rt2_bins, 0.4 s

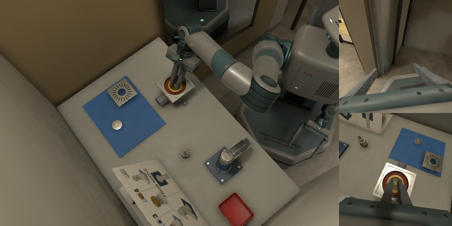R 358 -540 910, 41 -12 -90, -27 -96 0, 16. L 233 110 350, 84 -22 -50, -11 -97 23, 128. Base. Camera 900 -233 2150, -31 -21 -93, -39 92 -7

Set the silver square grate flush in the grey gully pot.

0 129 127 146 128 128 128 223 128 128 128 128 128 128 0 128 128 128
